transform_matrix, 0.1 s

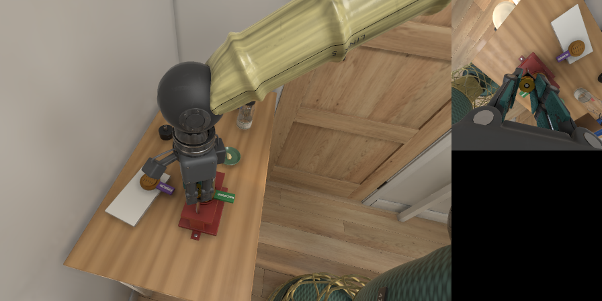R 634 51 214, 0 1 -100, 75 -67 0, 27. Camera 489 228 628, 28 -56 -78, -85 -52 7
matrix: 0.666 0.746 0.005 0.634 0.746 -0.666 0.008 0.051 0.009 -0.002 -1.000 0.214; gripper: 0.027

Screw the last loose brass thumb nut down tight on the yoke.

matrix: 0.660 0.752 0.006 0.634 0.752 -0.660 0.000 0.051 0.004 0.004 -1.000 0.213; gripper: 0.042
